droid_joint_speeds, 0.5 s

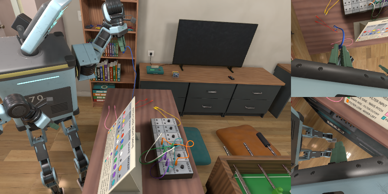R joints 99 31 -78 131 -86 69 -9, 288 9 186, -16 50 -85, 95 30 0, 0. L joints 75 135 -5 125 137 -108 56, 151 429 455, 19 15 -97, 62 -79 0, 9. Torso joints 469. Base. Camera 1005 -9 781, -68 48 -55, 54 84 7

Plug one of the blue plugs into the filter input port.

[0.00, 0.00, 0.00, 0.00, 0.00, 0.00, 0.00, 1.00, 0.00, 0.00, 0.00, 0.00, 0.00, 0.00, 0.00, 1.00, 0.000, 0.000, 0.000, 0.000]
